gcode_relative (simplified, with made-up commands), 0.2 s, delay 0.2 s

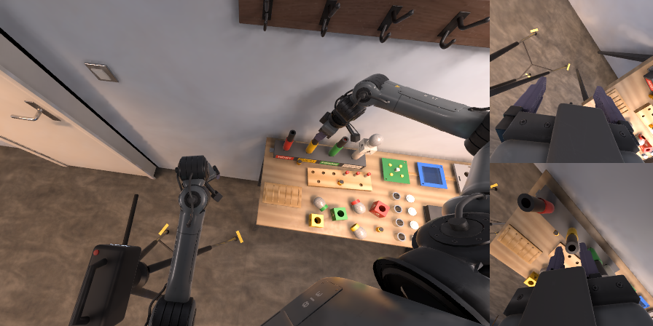R 396 -517 218, 13 4 -99, 30 -95 0, 32. L 462 -11 241, 12 0 -99, 0 -100 0, 94. Base. Camera 208 -29 967, 31 -19 -93, -53 -85 0

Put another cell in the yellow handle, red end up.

T1 G91 G1 X-43.8 Y-1.5 Z-5.8 A0.1 B-0.1 C0.0 S32.2
